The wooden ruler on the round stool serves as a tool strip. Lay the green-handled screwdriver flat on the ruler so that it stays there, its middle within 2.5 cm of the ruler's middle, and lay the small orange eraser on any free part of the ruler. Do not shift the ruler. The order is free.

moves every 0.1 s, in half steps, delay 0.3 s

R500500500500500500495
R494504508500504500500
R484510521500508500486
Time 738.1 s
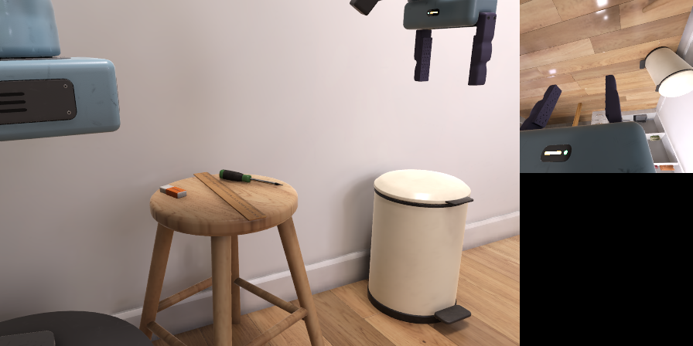C516 R555513394500600500458500591072e503399402

R468518543500512500500
R455526561500516500486
R444532573500520500500
R441534579500520500491
R439534580500520500500
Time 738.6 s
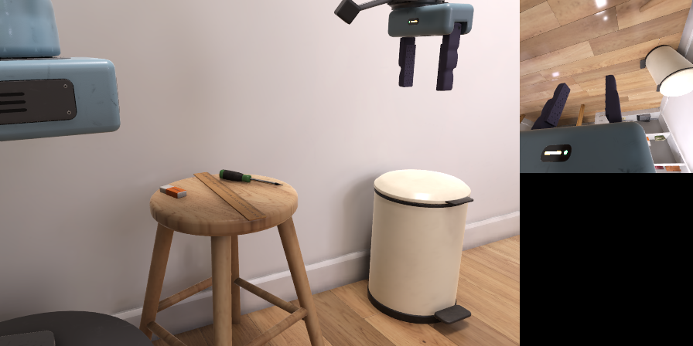C516 R549517402500600500466500594051e501399408

R439534580500520500500
R439534577501520502500
R441536579501518502500
R442534577500518500500
R439534580500520500500
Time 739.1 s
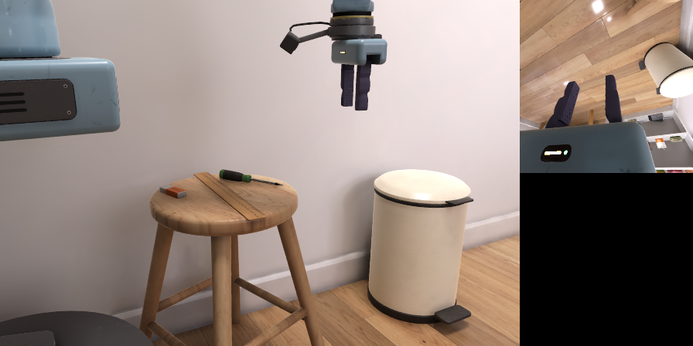C516 R533526424500600500484500599042e496402424

R439534580500520500500
R441536579500520500500
R441534579500518500500
R439534580501518502500
R441534579501520502500e450532568
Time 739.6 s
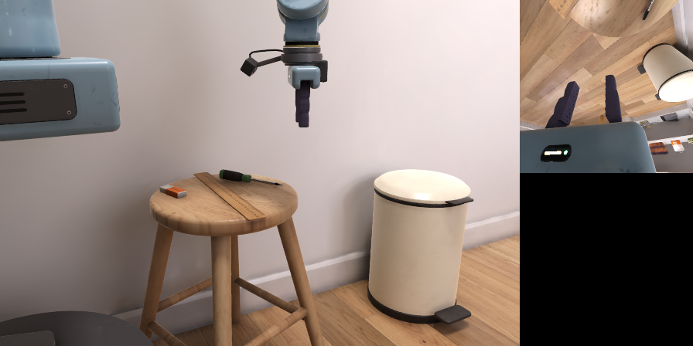C516 R517535445500600500503500600042e488407441

R441534579500520500500e441534570
R441534579500518500500e440534566
R441534576500518500500
R444534573500520500500
R452534564500520500500
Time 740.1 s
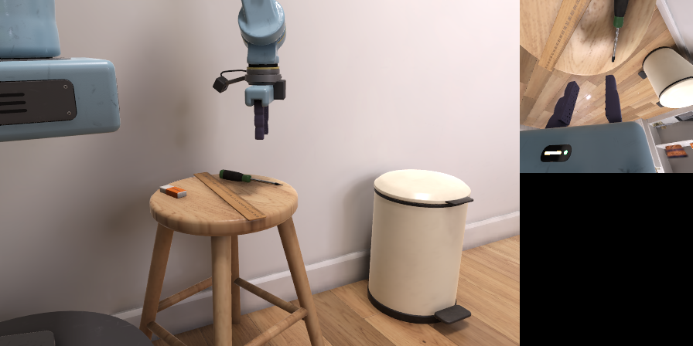C516 R502544464500600500519500598042e477414456

R466534544500520500500
R482534523500520500500
R495528507500518500500
R500518503500514500500
R500510500500508500500
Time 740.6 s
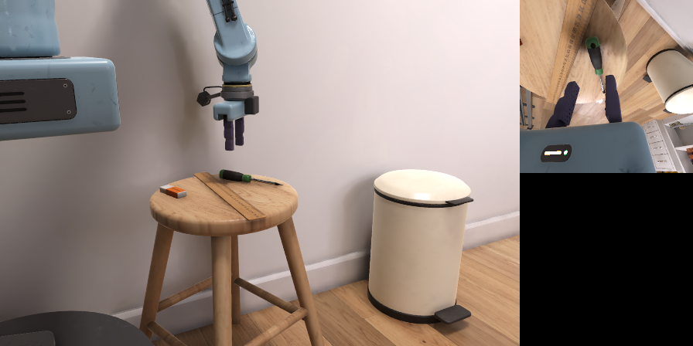C516 R490553480500600499537501593042e462425470

hold
hold
R500502500
R499512498
R495524497
R493536495500498500500
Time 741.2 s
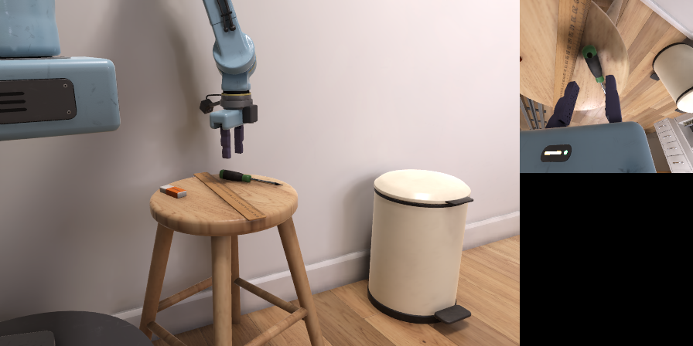C516 R489557480500600499545501589042e461429472

R495540497503496500500
R497538497
R499534498500500500500
R497524500
R497514497500500500460
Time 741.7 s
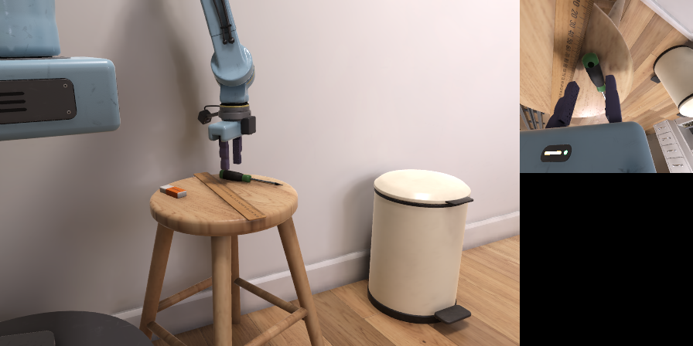C516 R488564479500600500543500590042e466434472

R498506494500500500460
R498502494500500500461
hold
hold
hold
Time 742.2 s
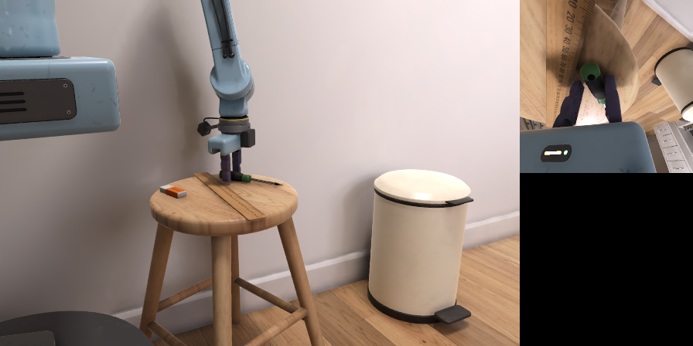C516 R488570478500600500543500590024e469439471

R500488500
R500476500
R499464498500508500500
R496460493500518500500
R493464485500526500500
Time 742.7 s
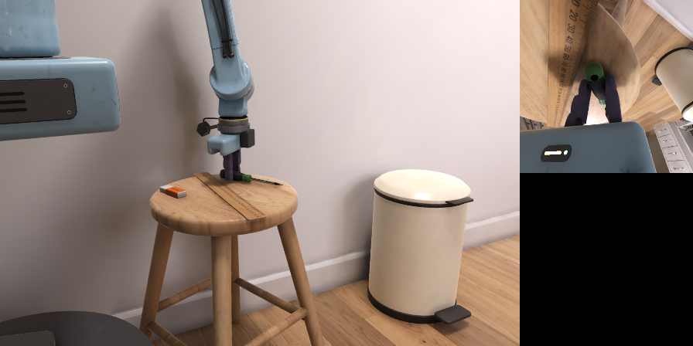C516 R488568478500600500543500590022e469436470

R490476479498532501500
R488488476498536501500
R487496475500534500500
R489500475500530500500
R491504476498526501500e521498488
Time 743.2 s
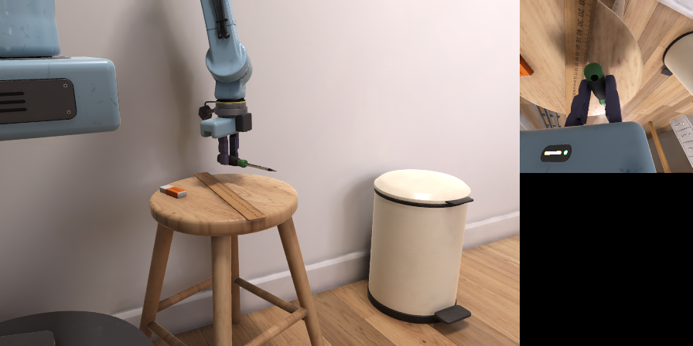C516 R486560475500600500562500579022e468429469

R488508479498526501500e482506513
R488510476500530500500
R489510478502532499500
R493508482500526500500
R495506488500520500500
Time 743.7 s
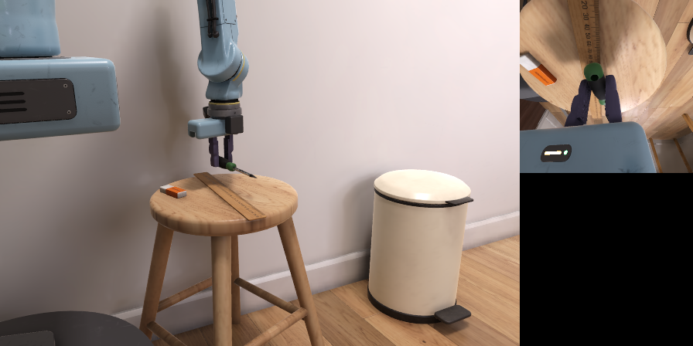C516 R483560468499600499581501559022e469429468

R498504494500512500500
hold
hold
R500508500
R502518499
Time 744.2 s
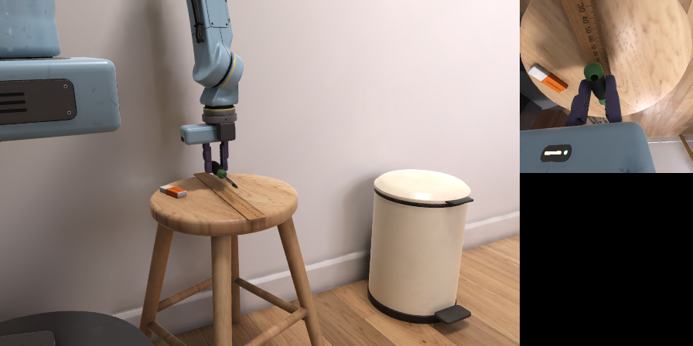C516 R481562465500600500590500543022e465431471

R502526499
R500526500
R500518500
R500512500500500500513
R500506500
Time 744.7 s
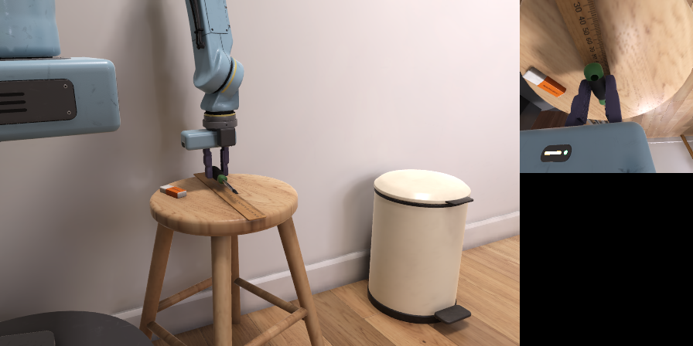C516 R482566465500600500590500543022e465435472

hold
hold
hold
hold
R504494502
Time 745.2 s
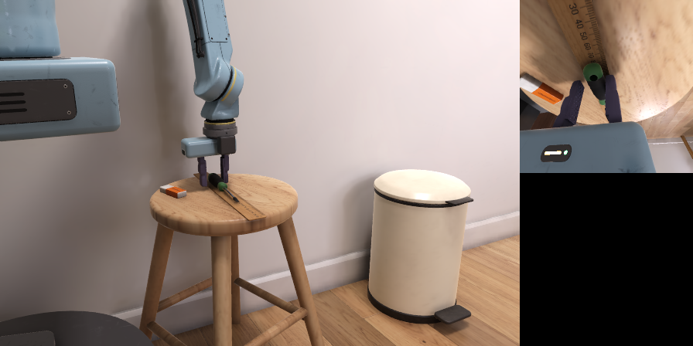C516 R482569465500600500590500543036e464438473

R507484502
R504466502
R500456500500498500503
R489456496500492500500
R477464491500486500507
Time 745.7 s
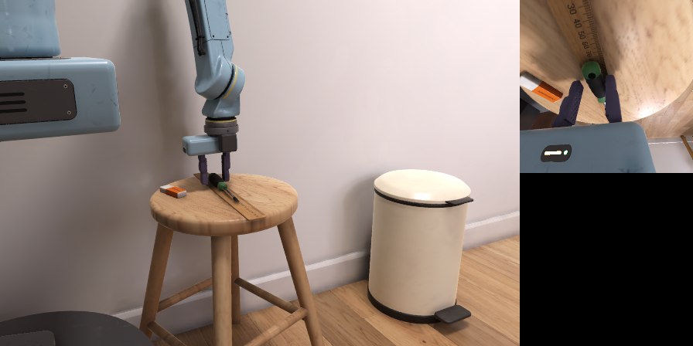C516 R483567465500600500590500543036e465436472

R453480482500478500500
R437496475500474500500
R429508471500472500500
R432510471500472500500
R445510475499476498500
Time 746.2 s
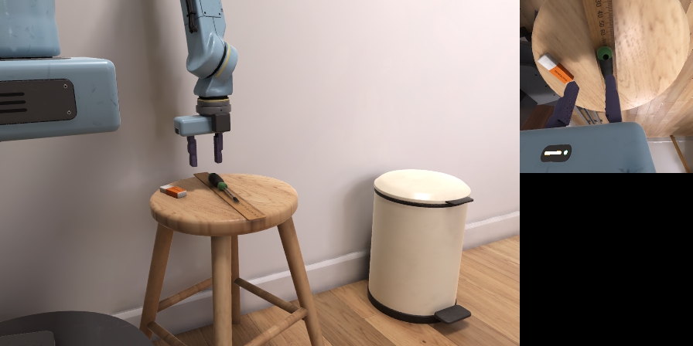C516 R475557462500600500584500554043e453428475

R498500504500500500500
hold
hold
hold
hold
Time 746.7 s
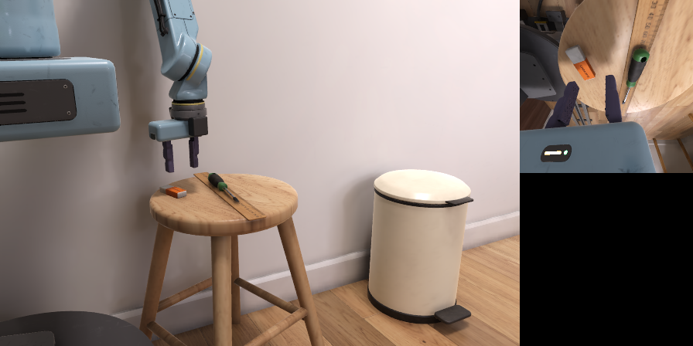C516 R467558458500600501578500563043e444431478

hold
R498500507 B500499499
R496500508 B500498499
R496500511 B500496500
R495502512 B500493500
R493500516 B500490500
R490500519 B500488500
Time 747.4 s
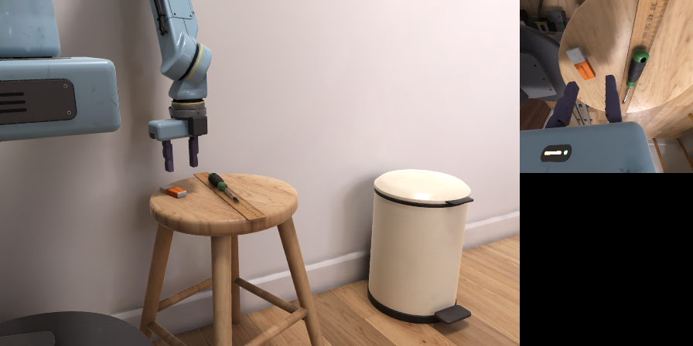C516 R467558459500600501578500563043e444431477

R490500522 B500487500
R489500525 B500487500
R488500526 B500486500
R486500527 B500485500
R488498529 B500484500
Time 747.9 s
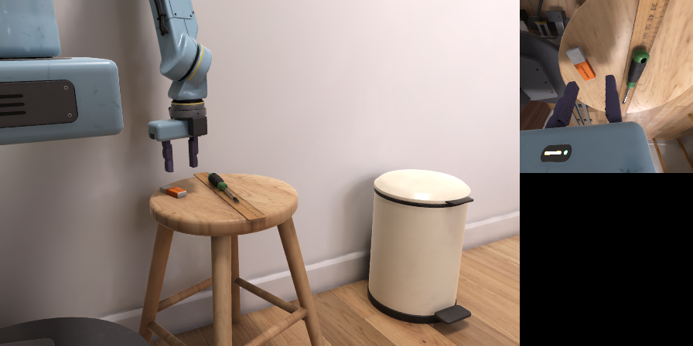C516 R467558459500600501578500563043e445430473

R486498530 B500484500
R486500527 B500484500
R486500527 B500485500
R488500526 B500486500
R489500525 B500486500
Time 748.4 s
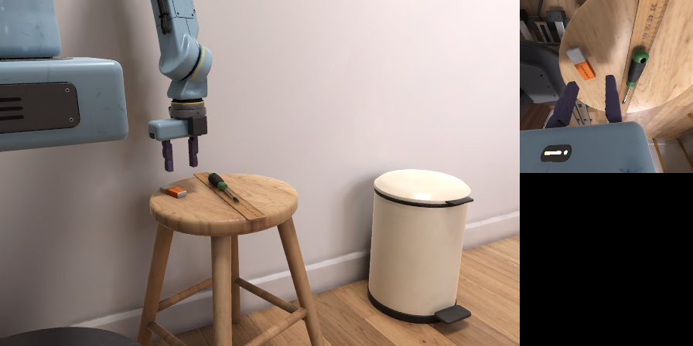C516 R467558459500600501578500563043e450427463

R491500523 B500487500
R493498519 B500489500
R491498518 B500491500
R493500514 B500493500
R496500508 B500495500
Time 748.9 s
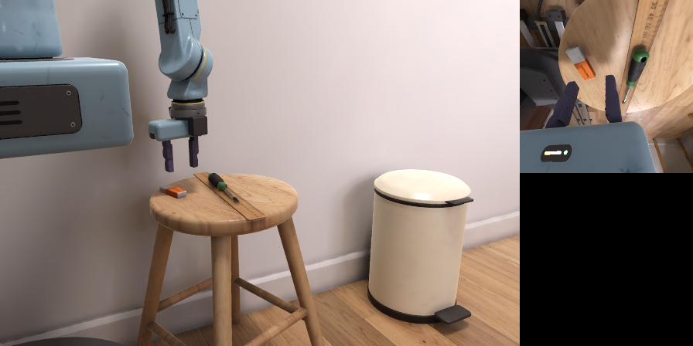C516 R467558459500600500578500563043e457426455

R497500505 B500497500
hold
hold
hold
R492500496500496500500
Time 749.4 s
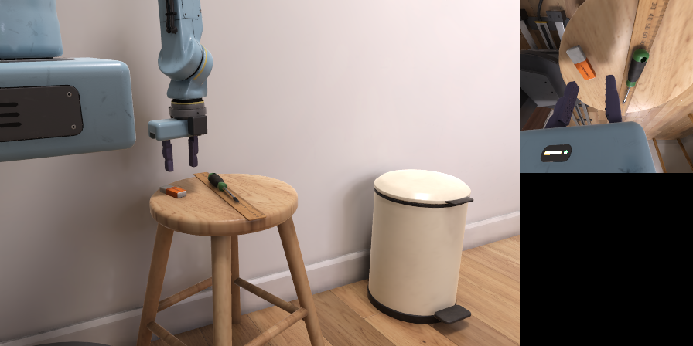C516 R467558459500600500578500563043e461426452

R481502493500490500500
R471512490499486498500
R473524489499484498500
R479532491500488500500
R489536496500494500500
